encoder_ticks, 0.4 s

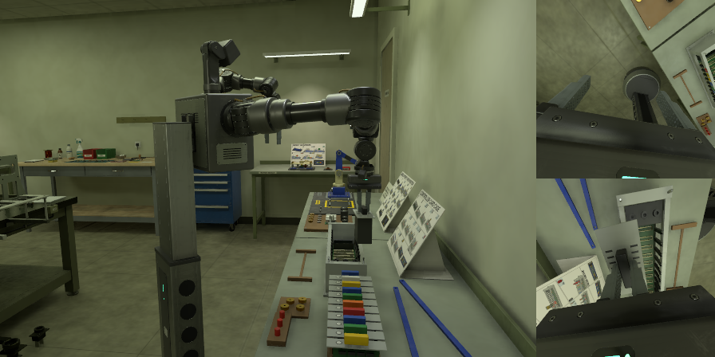R joints 100 60 -114 114 -74 -1 87, 440 -412 278, -1 0 -100, -83 56 1, 16. L joints 132 40 -130 100 -75 29 143, 521 361 478, 0 0 -100, 0 -100 0, 110. Torso joints 916. Base. Camera -549 -1491 605, 48 86 -15, 87 -49 -2
3190,2728,752,3345,1202,2037,3036,16,3554,2499,570,3186,1199,2378,3677,110,916,0,0,2048

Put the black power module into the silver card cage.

3193,2584,747,3306,1230,2060,2925,0,3559,2498,570,3183,1195,2384,3672,110,911,0,0,2048
